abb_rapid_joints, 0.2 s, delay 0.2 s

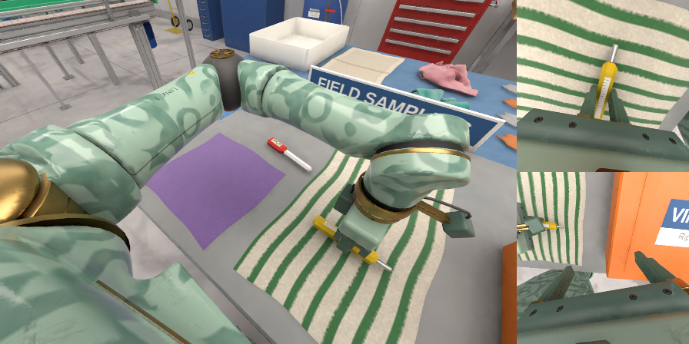R joints 122 47 -68 124 -116 143 8, 381 -191 213, 0 0 -100, 34 -94 0, 110. L joints 104 19 -87 117 -128 114 151, 407 25 27, 1 0 -100, -100 0 -1, 21. Torso joints 200. Base. Head 40 49. Camera 190 50 380, 50 43 -75, 65 -76 0
T_ROB_R: MoveAbsJ [122.0,47.2,-67.9,123.7,-115.8,143.4,8.4], vmax, fine, tool0;
T_ROB_R: g_MoveTo 110.0;
T_ROB_L: MoveAbsJ [103.6,18.7,-87.1,116.8,-127.8,113.5,150.5], vmax, fine, tool0;
T_ROB_L: g_MoveTo 21.2;
Set_torso [200.0];
Set_base [0.0,0.0,0.0];
Set_head [40.2,48.6];

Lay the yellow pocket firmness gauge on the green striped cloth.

T_ROB_L: MoveAbsJ [103.0,18.7,-87.5,116.9,-128.4,113.1,150.9], vmax, fine, tool0;
T_ROB_L: g_MoveTo 13.3;
Set_head [40.1,48.6];
